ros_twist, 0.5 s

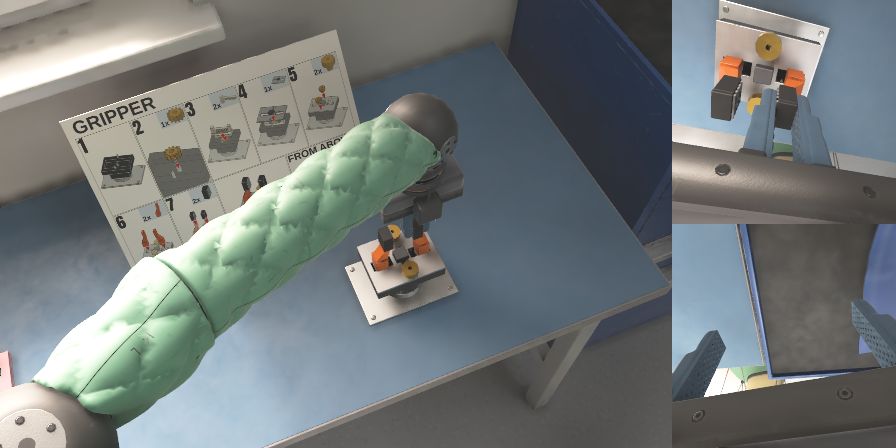R 774 -355 364, 0 0 -100, 0 -100 0, 110. L 661 124 155, 1 0 -100, -14 -99 0, 15. Camera 258 396 969, 49 -19 -85, -48 -87 -8

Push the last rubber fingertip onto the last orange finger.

right_twist: {linear: {x: 0.001, y: 0.000, z: -0.001}, angular: {x: 0.00, y: 0.00, z: 0.00}}
right_gripper: {position: 0.110}
left_twist: {linear: {x: 0.000, y: 0.000, z: -0.003}, angular: {x: 0.00, y: 0.01, z: 0.00}}
left_gripper: {position: 0.030}
